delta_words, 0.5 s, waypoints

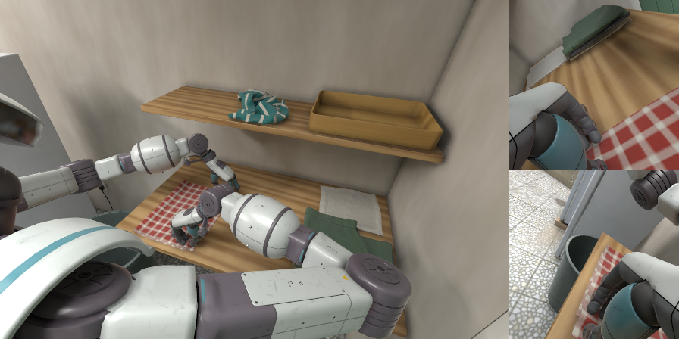R -219 704 556, -2 100 0, -94 -2 33, 15, tips 22 44 151, 29 78 153, 6 81 153. L -119 703 823, 1 100 0, -95 1 32, 25, tips 22 -37 153, 30 -82 154, 6 -81 154. Base. Camera 1504, 1 57 82, 100 -2 0

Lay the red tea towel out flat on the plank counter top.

R left 2 down 4 away 2 tipaway 0 close 10t500505499i500495500m500496500 L left 5 down 5 away 2 tipaway 0 close 18t501489498i500508498m500504499 B500500500
